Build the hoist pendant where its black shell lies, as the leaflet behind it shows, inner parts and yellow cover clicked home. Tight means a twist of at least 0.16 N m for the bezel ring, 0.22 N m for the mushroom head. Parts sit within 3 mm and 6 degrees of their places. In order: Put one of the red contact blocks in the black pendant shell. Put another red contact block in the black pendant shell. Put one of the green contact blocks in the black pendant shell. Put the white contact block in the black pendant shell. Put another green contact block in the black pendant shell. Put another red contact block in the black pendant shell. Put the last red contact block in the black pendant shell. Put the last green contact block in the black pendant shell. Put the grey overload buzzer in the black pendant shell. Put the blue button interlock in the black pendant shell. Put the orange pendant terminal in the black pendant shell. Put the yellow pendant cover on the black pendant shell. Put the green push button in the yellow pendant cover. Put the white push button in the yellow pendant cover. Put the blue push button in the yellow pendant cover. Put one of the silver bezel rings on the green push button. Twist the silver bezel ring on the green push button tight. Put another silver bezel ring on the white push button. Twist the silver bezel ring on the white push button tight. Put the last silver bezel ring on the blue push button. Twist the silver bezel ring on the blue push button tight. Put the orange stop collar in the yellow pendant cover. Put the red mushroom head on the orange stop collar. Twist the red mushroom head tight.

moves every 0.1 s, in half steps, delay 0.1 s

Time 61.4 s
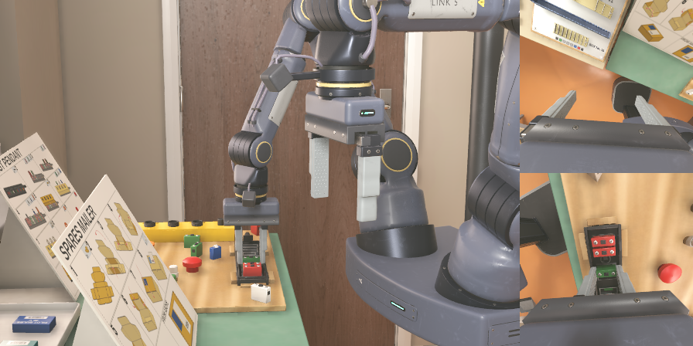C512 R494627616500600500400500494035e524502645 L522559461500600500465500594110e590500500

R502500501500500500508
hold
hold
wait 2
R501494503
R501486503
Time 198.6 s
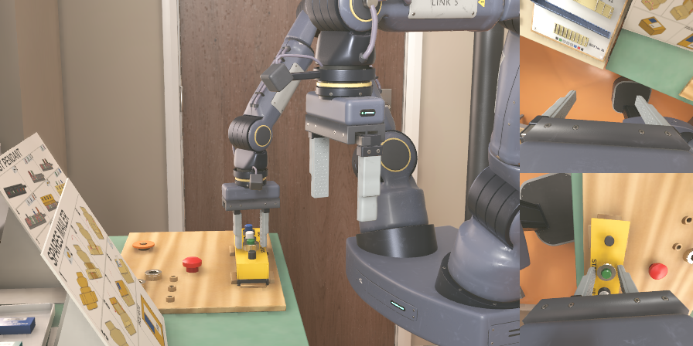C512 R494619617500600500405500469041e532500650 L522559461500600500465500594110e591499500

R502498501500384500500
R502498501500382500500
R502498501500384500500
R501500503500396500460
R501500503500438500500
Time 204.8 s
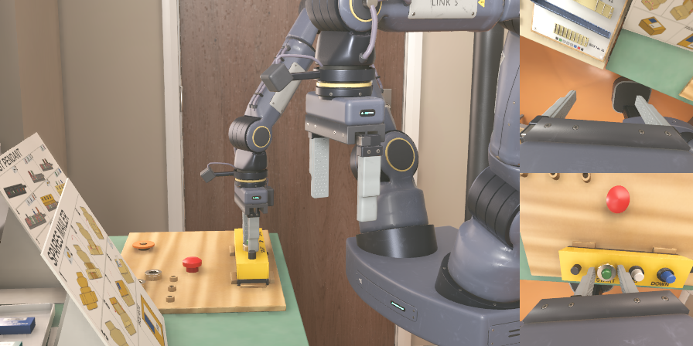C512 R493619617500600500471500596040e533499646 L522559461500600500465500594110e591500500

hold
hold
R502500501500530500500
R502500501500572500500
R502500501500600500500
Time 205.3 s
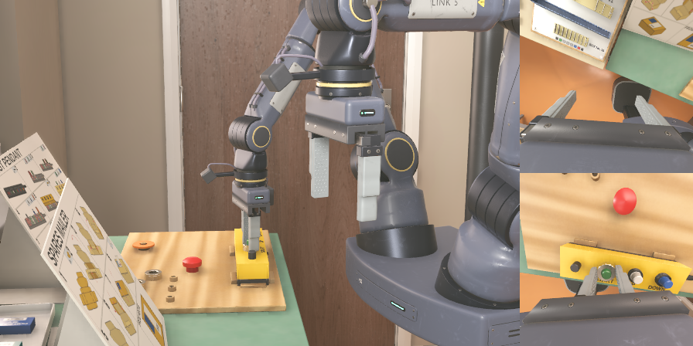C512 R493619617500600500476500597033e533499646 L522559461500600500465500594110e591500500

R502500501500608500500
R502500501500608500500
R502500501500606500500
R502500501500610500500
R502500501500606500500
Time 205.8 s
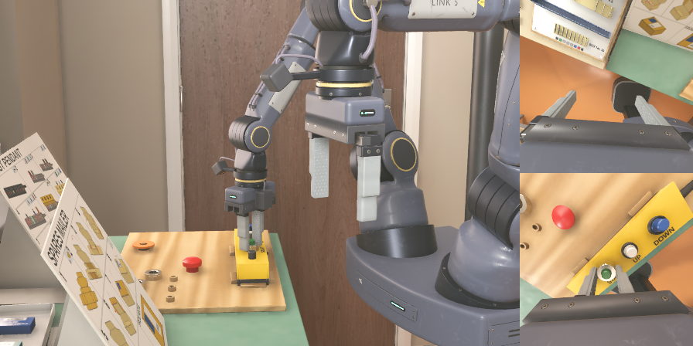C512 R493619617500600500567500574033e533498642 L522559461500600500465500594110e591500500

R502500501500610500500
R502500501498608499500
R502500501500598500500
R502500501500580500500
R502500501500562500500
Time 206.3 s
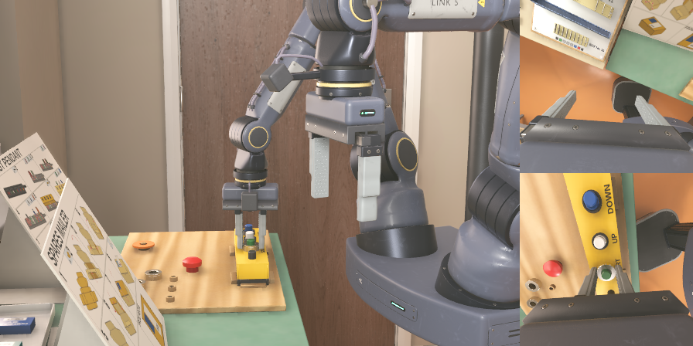C512 R493620618500600500599500489033e534497637 L522559461500600500465500594110e591500500

R500500500500546500500
R500500500500532500500
R500498500500522500500
hold
hold
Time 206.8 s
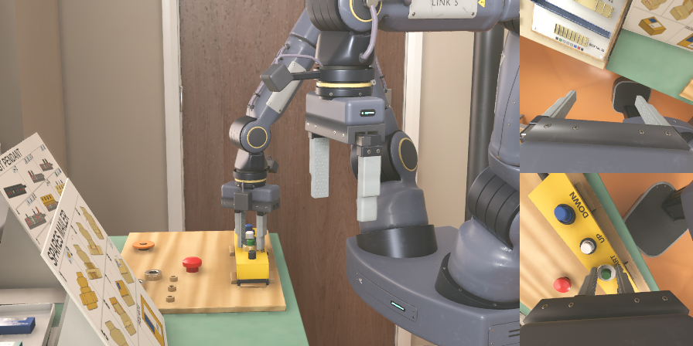C512 R494620618500600500591500458033e535496634 L522559461500600500465500594110e591500500

R500500500499502502510
R500500500499502502508
hold
hold
R502498501
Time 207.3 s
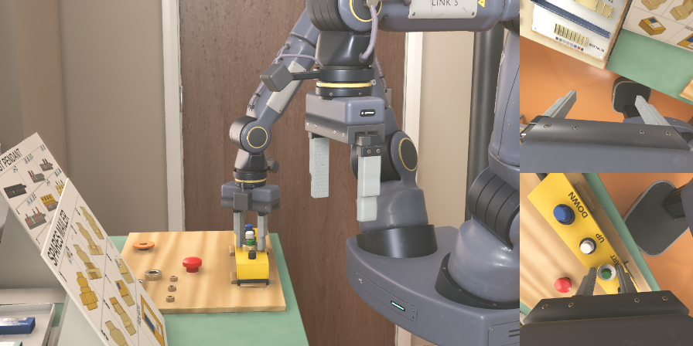C512 R493620617500600500590500457041e535496634 L522559461500600500465500594110e590500500

R504492501
R504484501
R499472502500498500500
R494462500500494500500
R482468498500482500500
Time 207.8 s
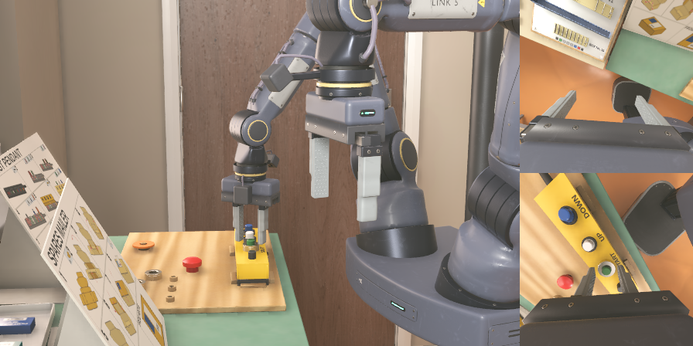C512 R493615617500600500591500458041e538496637 L522559461500600500465500594110e591500500

R464482494500468500503
R445494489500450500500
R427498485500432500500
R414500484500420500500
R404500483500412500500
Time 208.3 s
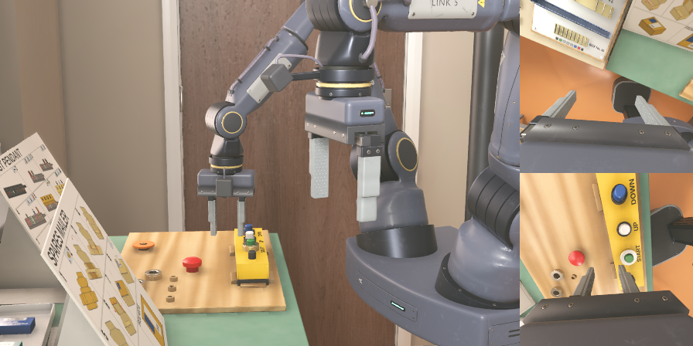C512 R482612615500600500600500492044e533497635 L522559461500600500465500594110e590500500

R405502481500412500500
R403506480500410500500
R410518483500416500500
R418532486499424502500
R436540488499440502500
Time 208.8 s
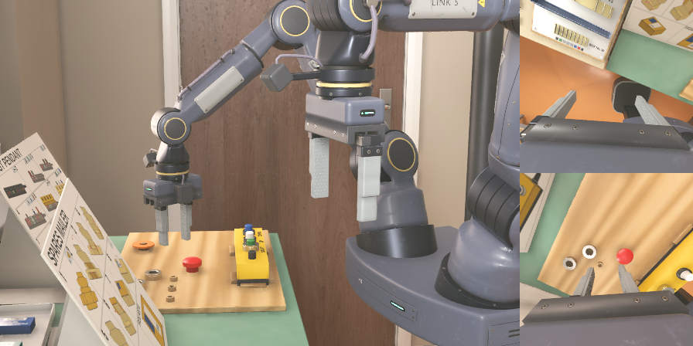C512 R454615609501600501570499572044e514507630 L522559461500600500465500594110e591500500

R452546492499454502500
R474540495499472502500
R490526499
R498512499500498500500
hold
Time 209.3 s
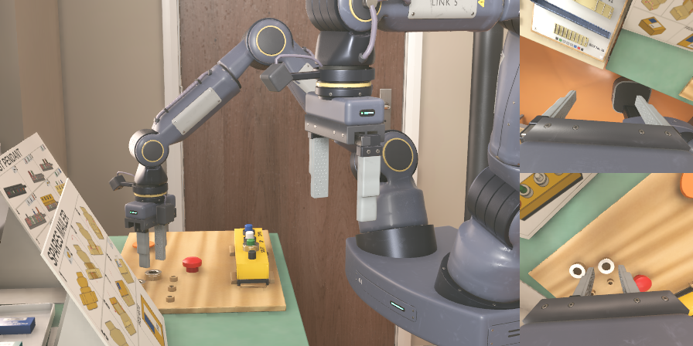C512 R444625607500600500546500589044e502517628 L522559461500600500465500594110e591499500

hold
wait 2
R502506501
R504514501
R504520501
R502520501
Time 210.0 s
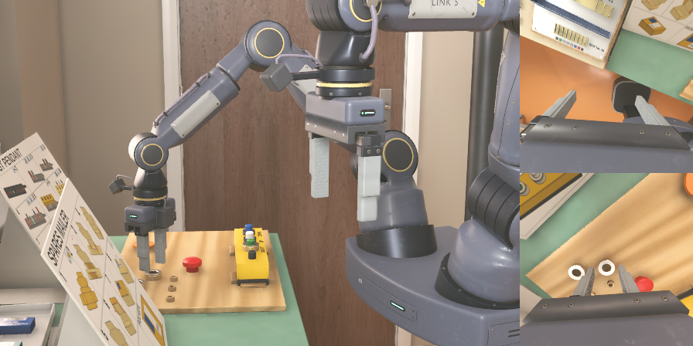C512 R444627607500600500546500589044e501518628 L522559461500600500465500594110e591499500

R502518501
R502514501
R502508501
R502502501499500502460
R502500501499500502460
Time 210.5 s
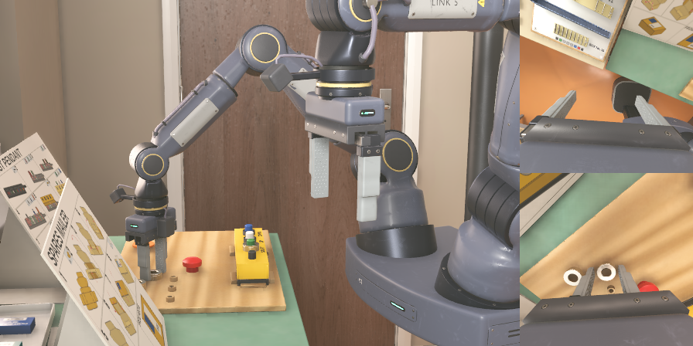C512 R444631607500600500546500589044e499520627 L522559461500600500465500594110e591499500

R502498501500500500460
hold
hold
R502500501500500500467
R502498501500498500500
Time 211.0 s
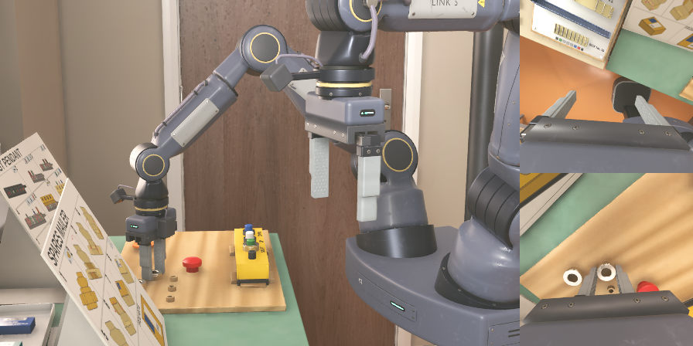C512 R445631607500600500546500589033e500520627 L522559461500600500465500594110e591499500

R502488501500496500500
R505472504500490500500
R513446507500476500500
R522428510500458500500
R533424516500436500500
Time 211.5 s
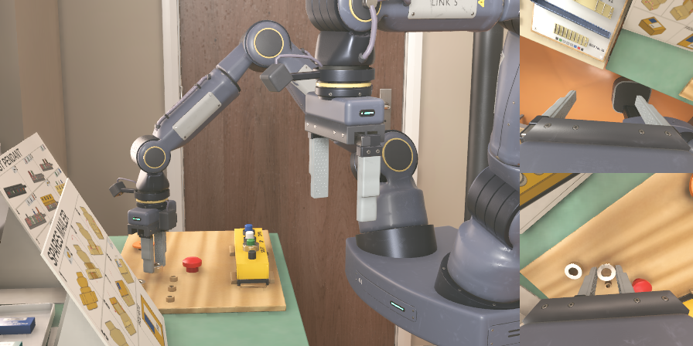C512 R446625608500600500538500593033e502517629 L522559461500600500465500594110e591499500

R541434521500418500500
R544458524500408500500
R544480524501406498500
R545492522501404498500
R545498522500402500500
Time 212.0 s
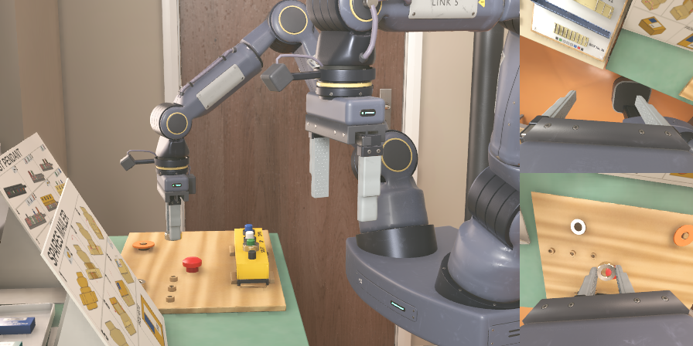C512 R456612613500600500465500594033e514508641 L522559461500600500465500594110e591500500

R547500523500402500500
R547498523500404500500
R547498523500402500500
R547498523500400500500
R545500522501404498500
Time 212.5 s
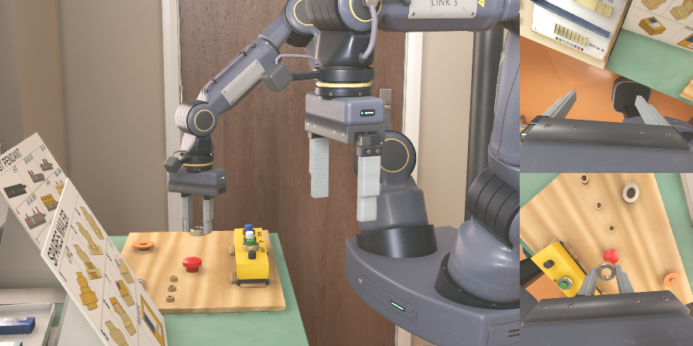C512 R468611619500600500405500530033e522505650 L522559461500600500465500594110e591500500

R547500523501402498500
R546498525500402500500
R547498523500402500500
R547500523500402500500
R545500522500404500500
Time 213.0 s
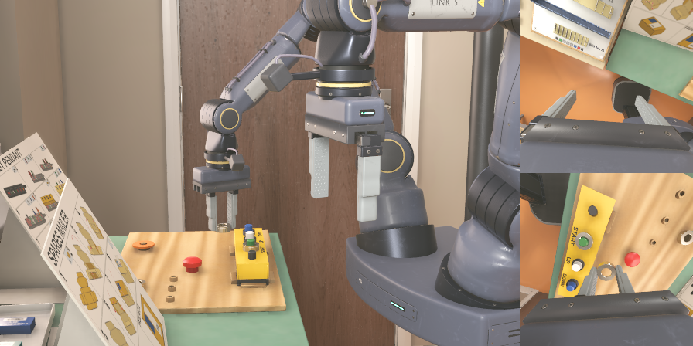C512 R480611625500600500417500444033e531502655 L522559461500600500465500594110e591500500

R545498522500404500500
R541498521500412500500
R534498518500426500500
R525500513500446500500
R516510508501468498500
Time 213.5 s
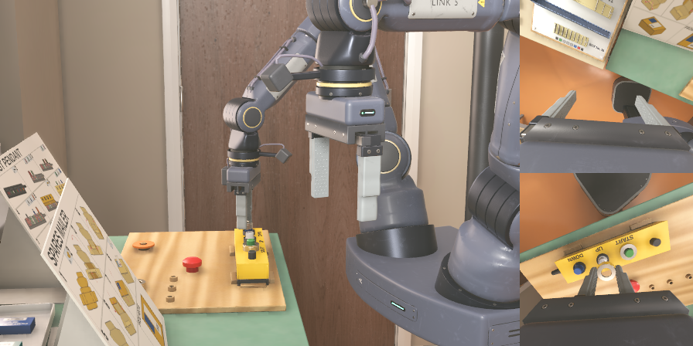C512 R491611631499600500484500401033e542499657 L522559461500600500465500594110e590500500

R509520503500484500500
R504524501500494500500
R502518501
R502510501
hold
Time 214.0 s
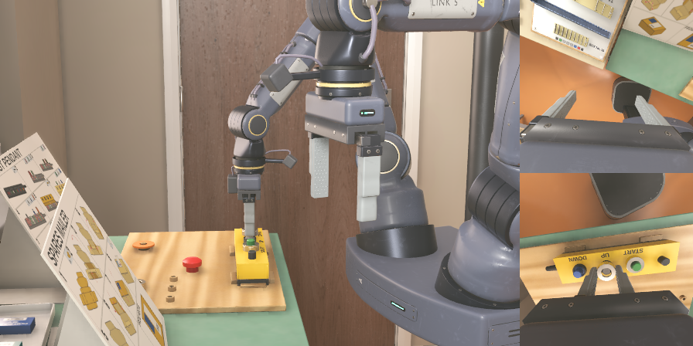C512 R493616631500600500500500400033e539500658 L522559461500600500465500594110e590500500

hold
hold
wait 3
R500502500
R500506500
R500508500
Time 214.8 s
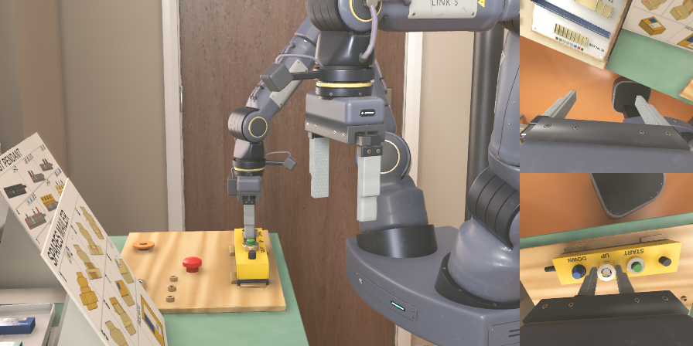C512 R493617631500600500500500400033e539500658 L522559461500600500465500594110e590500500

R502506501
R502506501
R502504501499508502500
R502502501500546500500
R501502503500588500500
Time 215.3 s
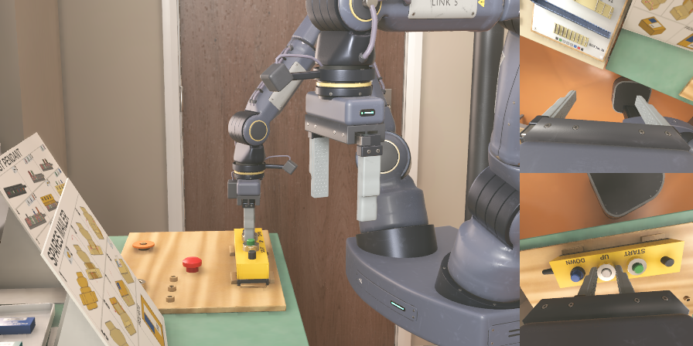C512 R493618631500600500494500400033e537501658 L522559461500600500465500594110e590500500

R501502503500608500500
R501502503500614500500
R501502503500612500500
R502502501500614500500
R502502501500614500500
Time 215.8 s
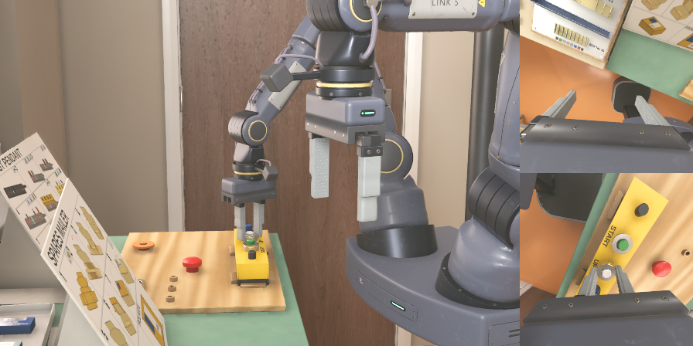C512 R493619631500600500413500450033e537500657 L522559461500600500465500594110e590500500

R502502501500612500500
R502502501500614500500
R502502501500614500500
R502502501500612500500
R502502501500614500500
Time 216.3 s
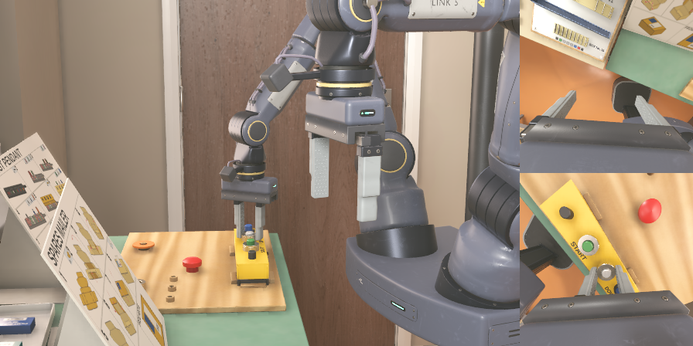C512 R493619631500600500413500549033e537500655 L522559461500600500465500594110e590500500

R502502501500616500500
R502502501500616500500
R502502501500614500500
R502502501500614500500
R502502501500612500500
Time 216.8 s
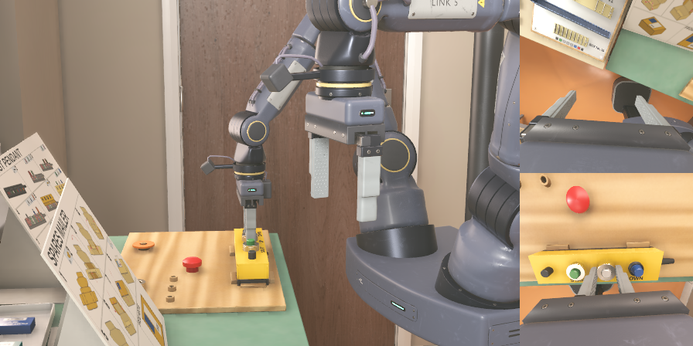C512 R493619631500600500499500600033e537499653 L522559461500600500465500594110e590500500

R502502501499614502500
R502502501499614502500e498500499
R502502501500614500500
R502502501500616500500
R502502501500616500500
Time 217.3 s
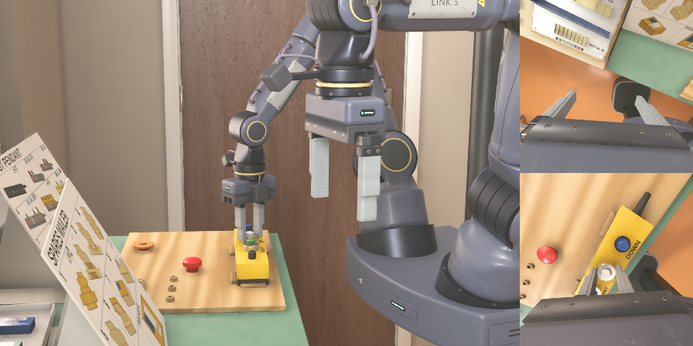C512 R493619631500600500586500551033e537499652 L522559461500600500465500594110e590499500

R502502501500614500500
R502502501500612500500
R502502501499616502500
R502502501499604502500
R502502501500568500500
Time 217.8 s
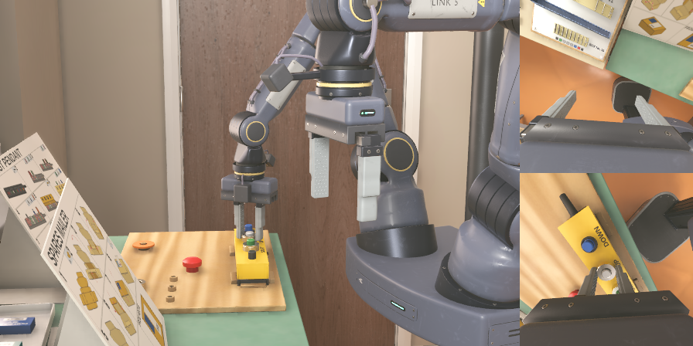C512 R493619631500600500588500453033e537498649 L522559461500600500465500594110e590499500

R502502501500528500500
hold
hold
R502500501
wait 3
R502500501500500500510
R502500501500500500508
hold
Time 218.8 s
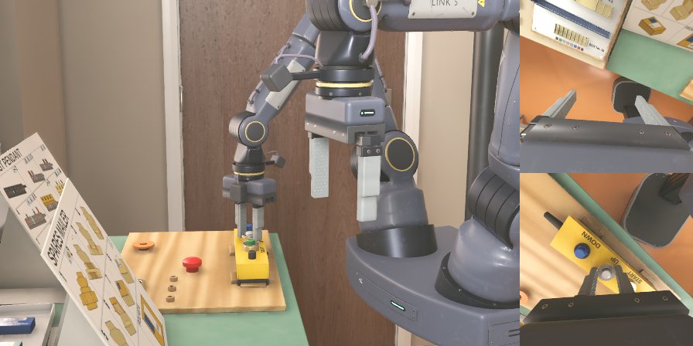C512 R493619631500600500576500435033e537498648 L522559461500600500465500594110e590499500

hold
R502498501500496500500
R502498501500462500500
R501498503499418502500
R501498503500394500500
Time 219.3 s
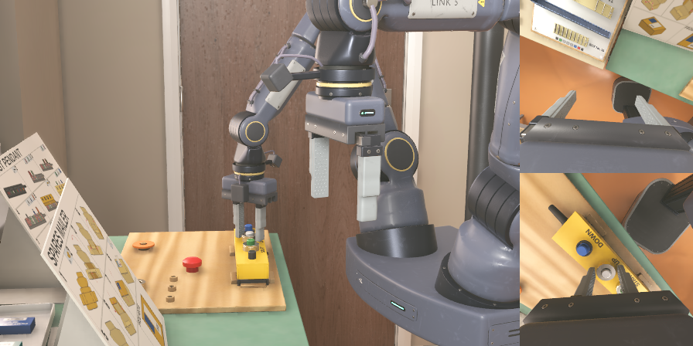C512 R493619631500600500587500451041e537498648 L522559461500600500465500594110e591499500

R502498501500388500500
R500498500500386500500
R502498501500386500500
R502500501500386500500
R502500501500388500500
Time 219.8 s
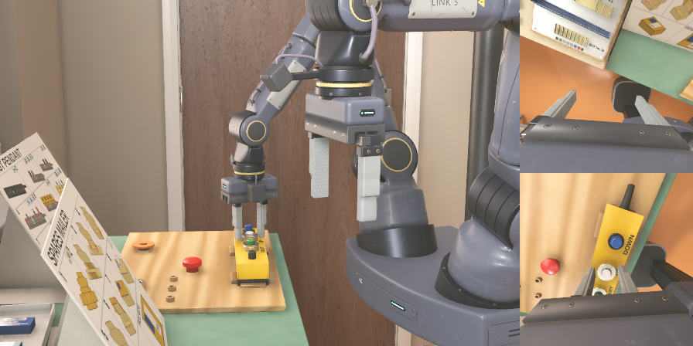C512 R493619631500600500586500551041e537498651 L522559461500600500465500594110e591499500

R502500501500388500500
R502498501500388500500
R500498500500386500500
R500498500500386500500
R502500501500386500500
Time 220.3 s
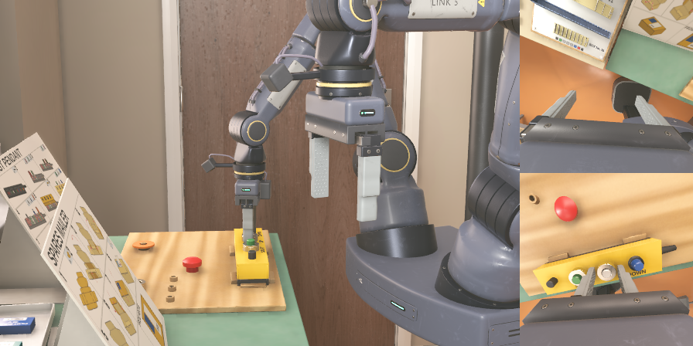C512 R493619631500600500499500600041e537499653 L522559461500600500465500594110e590499500

R501500503500388500500
R502500501500386500500
R502498501500388500500
R502498501500386500500
R502498501500386500500
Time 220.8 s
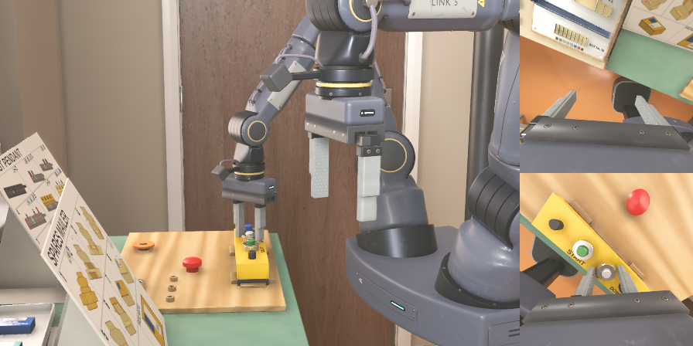C512 R493619631500600500413500550041e537499654 L522559461500600500465500594110e590499500

R502500501500388500500
R502500501500388500500
R502500501499386502500
R502498501499384502500
R501498503500386500500
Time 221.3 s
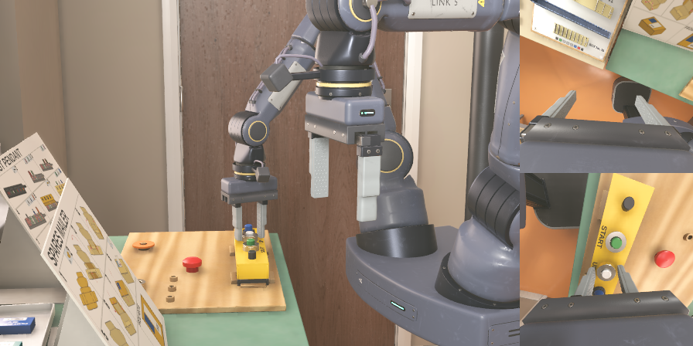C512 R493619631500600500414500450041e537500656 L522559461500600500465500594110e590499500

R501498503500388500500
R500500500500386500500
R502500501500388500460
R502500501500424500500
R502498501500470500500
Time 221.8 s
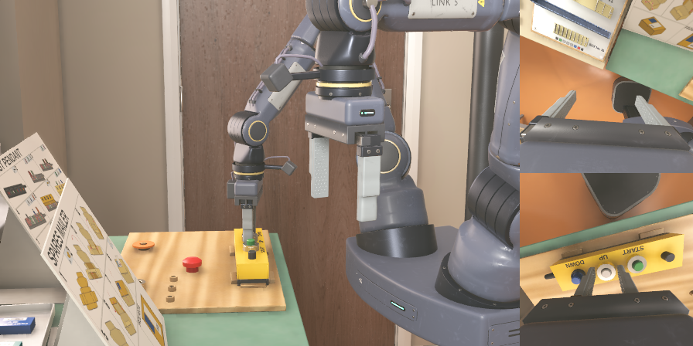C512 R493619631500600500497500400041e537501658 L522559461500600500465500594110e590499500

hold
hold
hold
R502498501499504502500
R502498501499538502500
R502498501500584500500
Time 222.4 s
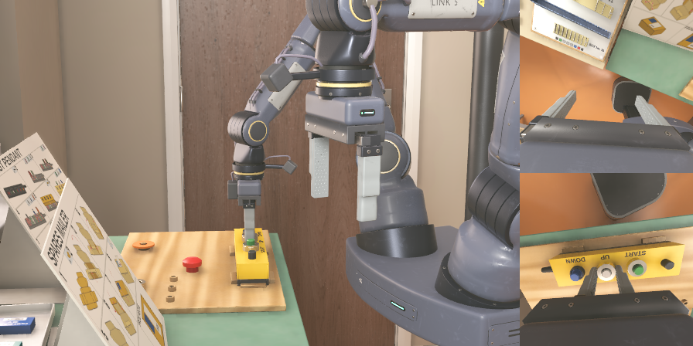C512 R493619631500600500502500400033e537501658 L522559461500600500465500594110e591499500

R502498501500610500500
R502498501500616500500
R502498501500616500500
R502498501500616500500
R502498501500618500500
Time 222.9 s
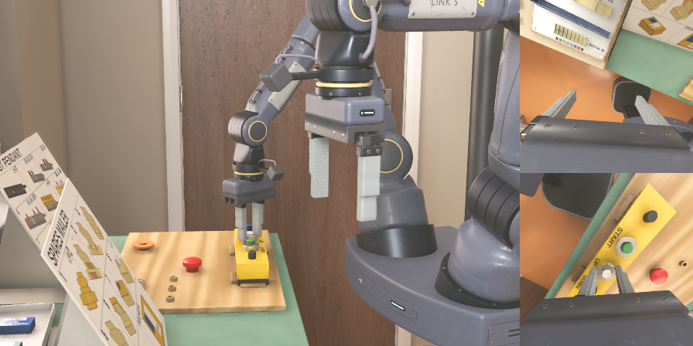C512 R493619631500600500421500439033e537500656 L522559461500600500465500594110e591499500

R500498500500616500500
R500498500500616500500
R500498500500616500500
R502498501500616500500
R502498501500616500500
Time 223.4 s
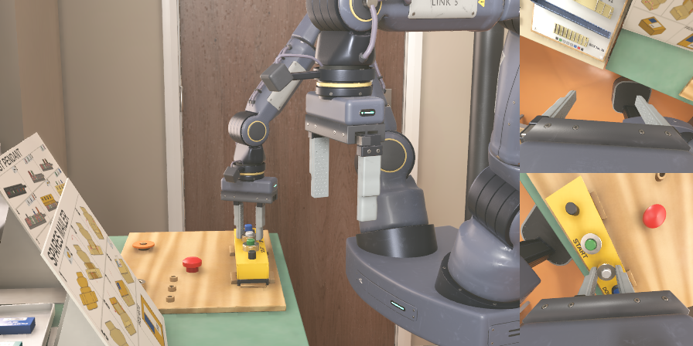C512 R493619631500600500409500541033e537500654 L522559461500600500465500594110e591499500

R502498501500618500500
R500498500500616500500
R500498500500618500500
R500498500500618500500
R502500501500618500500
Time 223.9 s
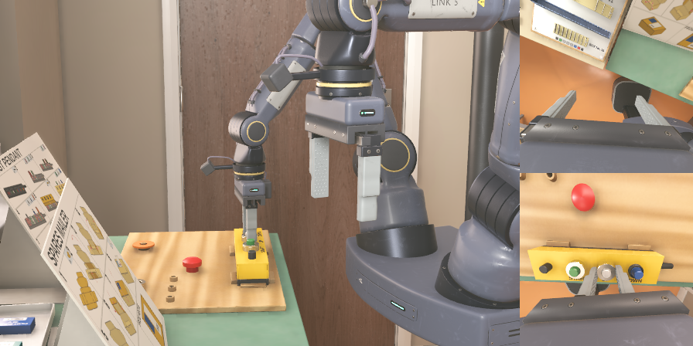C512 R493619631500600500481500598033e537499652 L522559461500600500465500594110e590499500

R502500501499616502500
R502498501499616502500e500500500
R500498500500618500500
R500498500500618500500
R502498501500616500500
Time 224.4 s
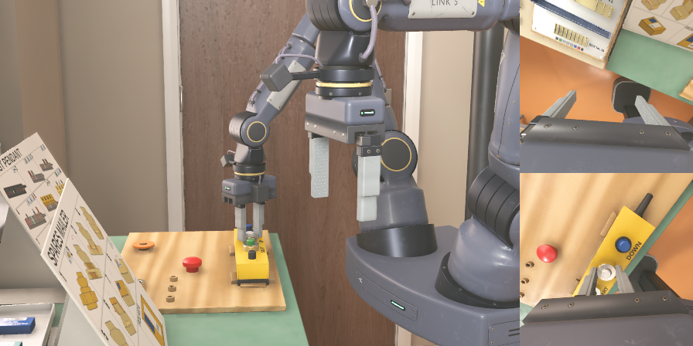C512 R493619631500600500584500554033e537498651 L522559461500600500465500594110e590499500

R502498501499616502500
R502498501499618502500
R502498501500618500500
R502498501500614500500
R502498501500580500500
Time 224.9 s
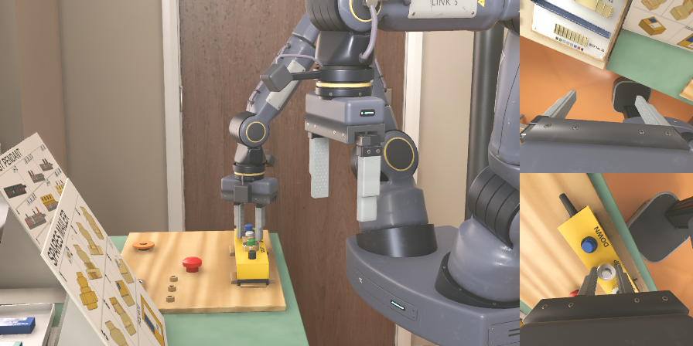C512 R493619631500600500588500452033e537498648 L522559461500600500465500594110e591499500

hold
R502498501500506500500
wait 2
R502498501500500500510
R502498501500500500508
hold
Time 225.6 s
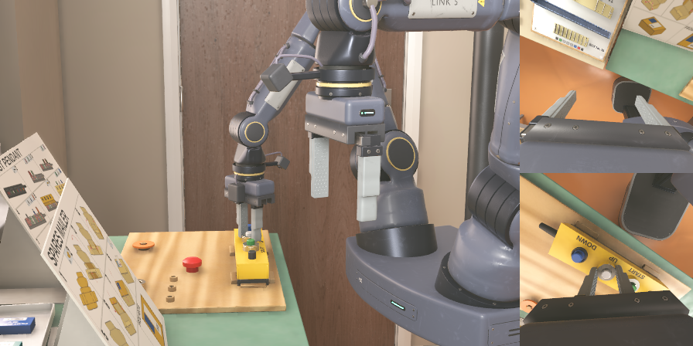C512 R493619631500600500565500424033e537497647 L522559461500600500465500594110e591499500

hold
hold
hold
R502500501499496502500
R502500501499462502500
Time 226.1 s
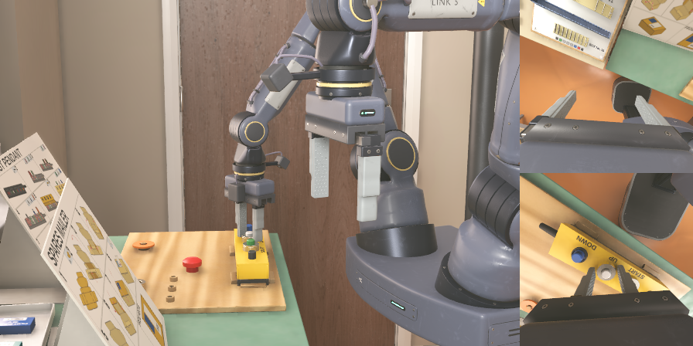C512 R493619631500600500565500424041e537497647 L522559461500600500465500594110e591499500

R502500501500416500500
R501498503501390498500
R499498502500384500500
R502498501500382500500
R502500501500384500500
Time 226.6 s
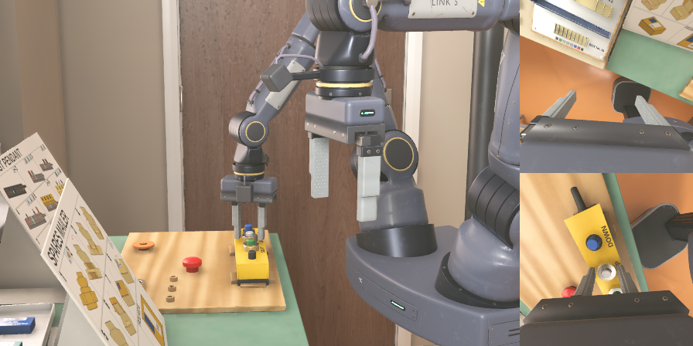C512 R492619631500600500599500486041e537498649 L522559461500600500465500594110e591499500

R502500501500384500500
R502500501500384500500
R502498501500384500500
R502498501500384500500
R502498501500382500500
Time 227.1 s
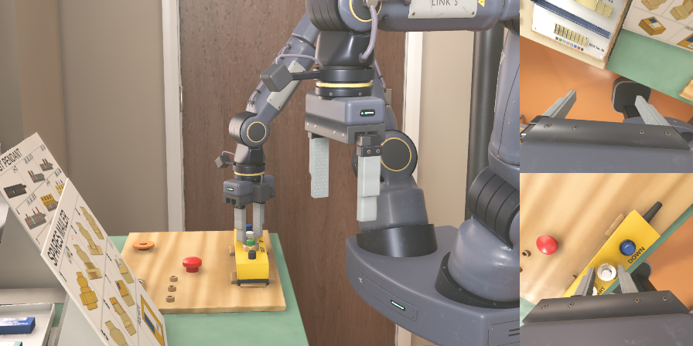C512 R493619631500600500560500580041e537498652 L522559461500600500465500594110e591499500

R502500501500384500500
R502500501500384500500
R502500501500382500500
R502498501500384500500
R501498503500386500500
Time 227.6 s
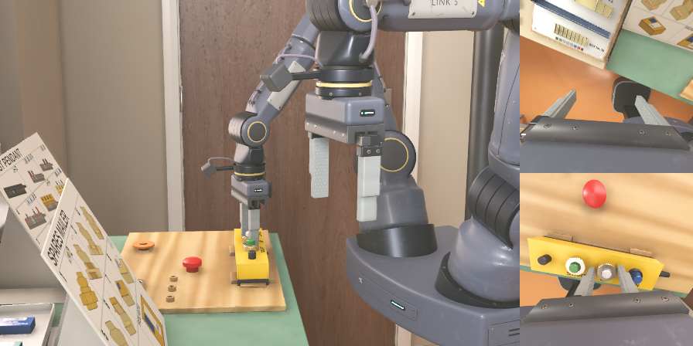C512 R493619631500600500456500590041e536499654 L522559461500600500465500594110e591499500

R499498502500386500500
R500500500500382500500
R502500501500384500500
R504498501500384500500
R502498501499384502500
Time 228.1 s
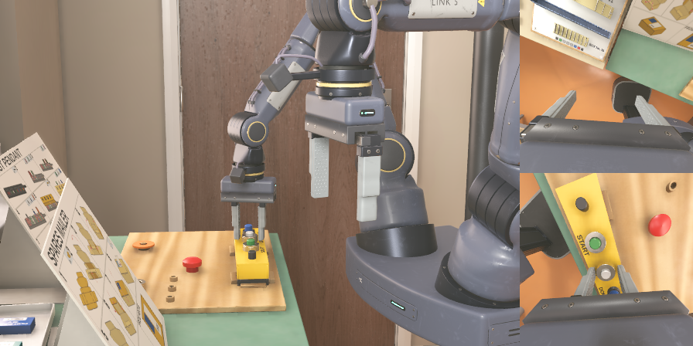C512 R493619631500600500400500505041e536500655 L522559461500600500465500594110e591499500

R502500501499386502500
R502500501500384500500
R502498501500384500500
R500498500500384500500
R502500501500388500460
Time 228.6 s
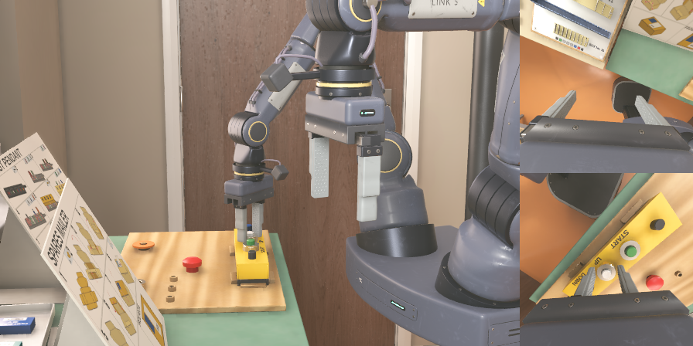C512 R493619631500600500448500414041e536500657 L522559461500600500465500594110e591499500

R502500501500422500500
R502500501500466500500
R502498501
hold
hold
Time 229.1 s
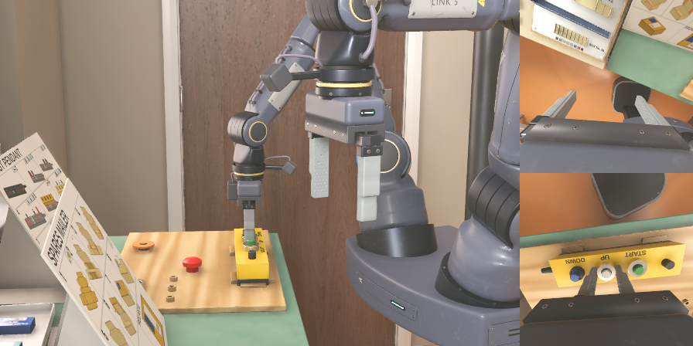C512 R493619631500600500502500400033e536501658 L522559461500600500465500594110e590499500

R502498501499504502500
R502498501499538502500
R502498501500584500500
R502498501500610500500
R502498501500616500500
